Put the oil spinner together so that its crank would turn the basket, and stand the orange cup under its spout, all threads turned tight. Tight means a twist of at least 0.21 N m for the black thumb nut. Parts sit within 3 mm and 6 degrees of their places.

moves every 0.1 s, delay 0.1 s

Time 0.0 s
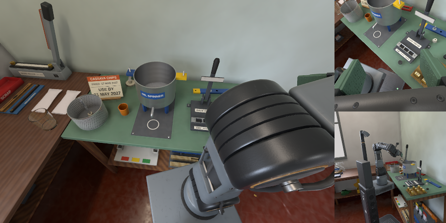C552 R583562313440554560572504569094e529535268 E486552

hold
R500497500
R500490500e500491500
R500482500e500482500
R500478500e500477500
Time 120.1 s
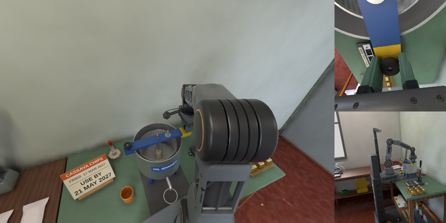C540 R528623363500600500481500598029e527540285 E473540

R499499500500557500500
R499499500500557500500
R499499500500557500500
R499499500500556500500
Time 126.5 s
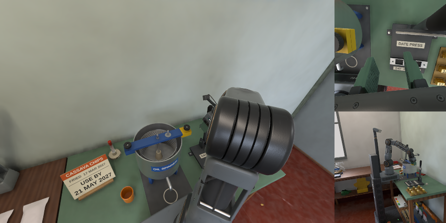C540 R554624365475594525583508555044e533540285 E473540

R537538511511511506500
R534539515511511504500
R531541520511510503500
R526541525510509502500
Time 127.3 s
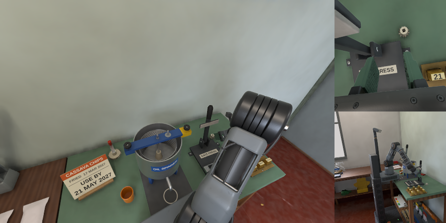C540 R580657382477577559595504532044e556555310 E473540

R501528536506509499500
R498520529504507499500
R497513520502505499500
R497505511
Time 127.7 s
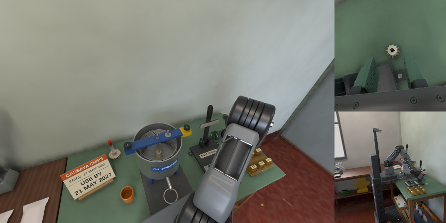C540 R582669396485572568598501520044e560565321 E473540

hold
R499500501501500500500
R499500500
hold
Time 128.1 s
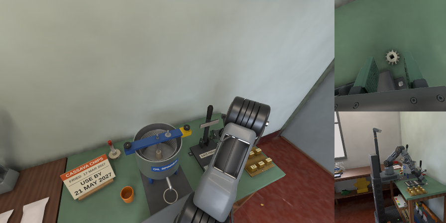C540 R582671399487571569598500518044e560567323 E473540

hold
hold
R500504504
R499509509
R498515513
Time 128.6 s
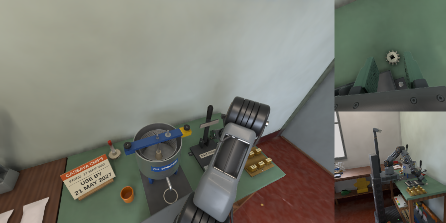C540 R582671399487571569598500518044e560567324 E473540

R497518515
R498517512
R498512508
R499506504
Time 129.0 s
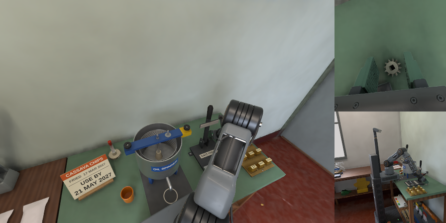C540 R581678405487571569598500518044e561574329 E473540

hold
hold
R500499500500500501460
R500500500500500501460
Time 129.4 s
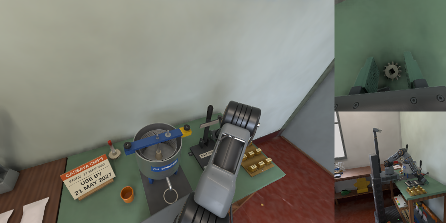C540 R580680406487571569598500518044e561575330 E473540

R500500500500500500460
hold
R500500500500499500460
R500500500500500500467
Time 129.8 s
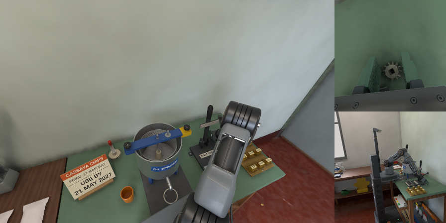C540 R580680406487571569598501518033e561575330 E473540

R500500500500500500500
hold
hold
hold
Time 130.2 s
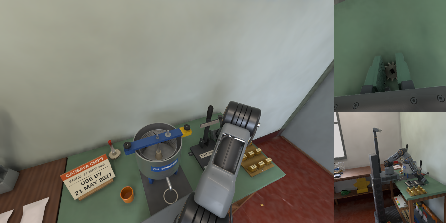C540 R580680406487571569598501519021e561575330 E473540

R500495500
R501489500
R503482502501498500500
R505478504502496501500
R509477506503493501500
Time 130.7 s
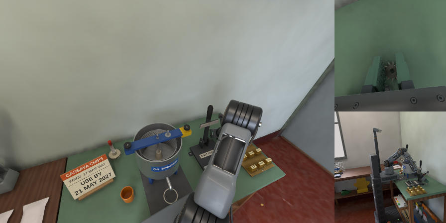C540 R581675406486571569598501520021e561573328 E473540

R513476506504489501500
R513472506503485502500
R509467505501483501500
R502460504499483499500
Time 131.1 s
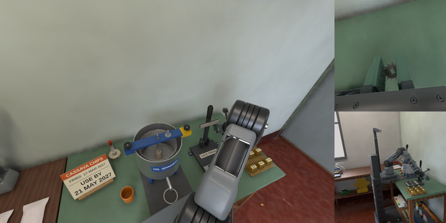C540 R585665408474567569594501534021e563572325 E473540

R495453504498483498500
R488449503498484498500
R482449502498485499500
R478450500498486499500
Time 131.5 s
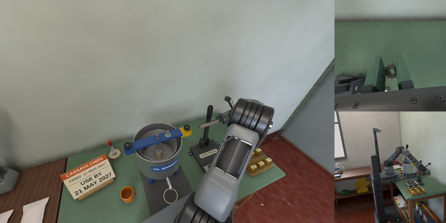C540 R583643410458570558581500558021e560565321 E473540

R475451498499487499500
R471453497499488500500
R468455495500489500500
R465459492500490500500
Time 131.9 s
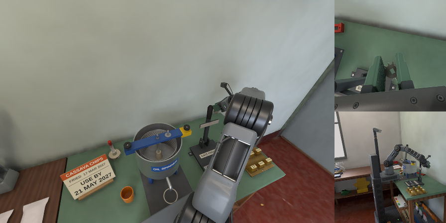C540 R572622409449571548569501572021e553558317 E473540

R462463488500490501500
R459469484500490501500
R456476478500490500500
R456483472500491500500
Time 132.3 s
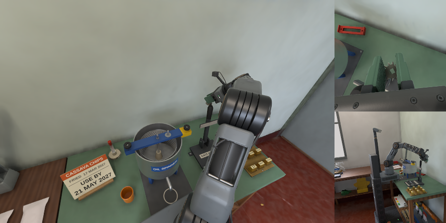C540 R558609404443571541559501580021e547552312 E473540

R456488468500491500500
R458493465499491501500
R459496463499490501500
R460498462500491500500
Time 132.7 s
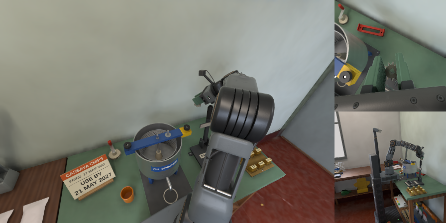C540 R537603390438571532547501588021e536543297 E473540

R460499461500491500500
R460500460500491500500
R461501461500490500500
R462502461499491501500
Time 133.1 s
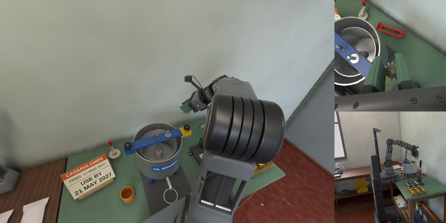C540 R522603375435571525536500593021e531540286 E473540

R462504461499491501500
R465506463500491500500
R469507467500492500500
R478507476500494501500
